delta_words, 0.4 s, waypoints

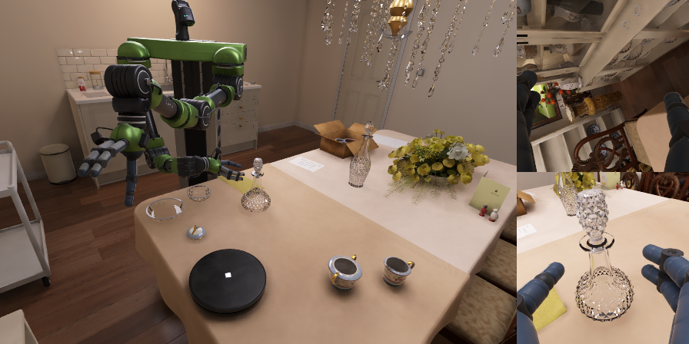R -59 534 1059, 95 27 14, 15 0 -99, 81, tips 0 -50 146, 12 49 147, -12 49 147. L -288 292 481, -6 58 -81, 10 82 57, 126, tips 0 75 145, 12 -74 147, -12 -74 147. Camera 735, 2 45 89, 100 -5 0

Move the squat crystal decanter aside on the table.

R down 30 tipleft 1 open 1t500500500i500500500m500500500 L down 30
